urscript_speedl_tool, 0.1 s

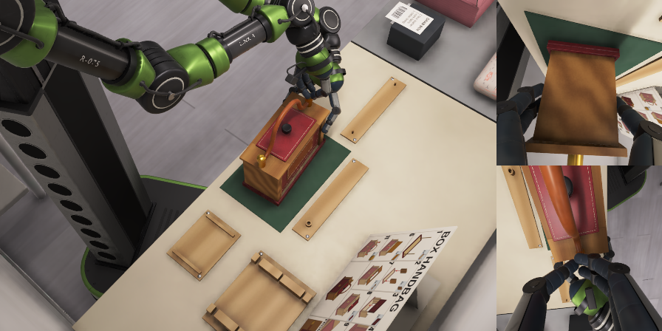R 107 1064 819, -1 100 2, -75 -2 66, 0, tips 0 -9 146, 12 2 144, -12 5 145. L 101 1168 818, -44 59 -68, 84 0 -55, 95, tips 0 56 146, 12 -56 146, -12 -55 147. Base. Camera 2039, -4 86 50, 100 4 0

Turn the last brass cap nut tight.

speedl(in_tool([0.006, -0.003, -0.001, 0.06, 0.01, 2.20]), a=5) # right
rq_move(246) # right
set_thumb([0.000, 0.000, 0.000]) # right
set_index([0.000, 0.021, 0.011]) # right
set_middle([0.000, 0.009, 0.008]) # right
speedl(in_tool([0.000, 0.000, 0.000, 0.00, 0.00, 0.00]), a=5) # left
rq_move(95) # left
set_thumb([0.000, -0.001, 0.010]) # left
set_index([0.000, 0.000, 0.000]) # left
set_middle([0.000, 0.000, 0.000]) # left
set_base([0.000, 0.000, 0.00])
